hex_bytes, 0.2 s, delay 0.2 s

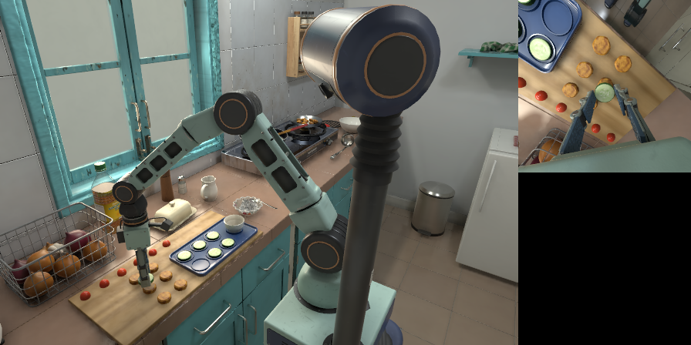R -329 677 763, -1 100 0, 31 0 -95, 44. Base. Camera 750, 0 42 91, 100 0 0

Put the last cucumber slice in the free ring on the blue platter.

A2179B802800800800AF3800800800
